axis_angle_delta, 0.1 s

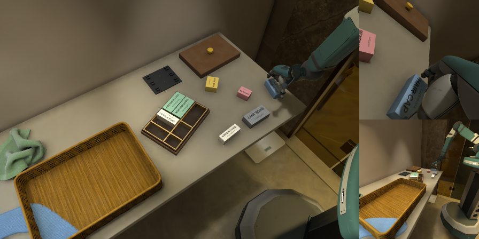R 417 -360 857, -3 -3 -100, 73 -69 0, 71, tips 15 -12 123, 15 105 124, 6 44 74. Base. Camera 433 478 1704, 26 -48 -84, -88 -48 0

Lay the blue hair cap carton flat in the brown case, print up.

position: 0.0 0.0 -0.3; gripper: 7.1; thumb: 0.0 0.0 0.0; index: 0.0 0.0 0.0; middle: 0.0 0.0 0.0
